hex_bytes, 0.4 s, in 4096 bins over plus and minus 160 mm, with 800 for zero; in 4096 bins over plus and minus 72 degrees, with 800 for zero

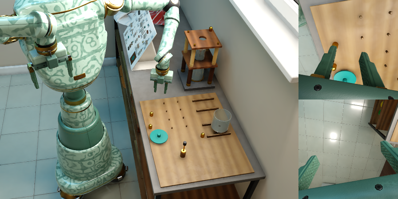R -306 736 838, 0 100 -1, 85 1 53, 110. L 95 1162 1250, -2 100 -6, 98 0 -17, 42. Base. Camera 1314, 2 70 71, 100 -3 0

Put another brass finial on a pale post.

8008008008008008000005D56B4B3B80D84C95C9F0800800800
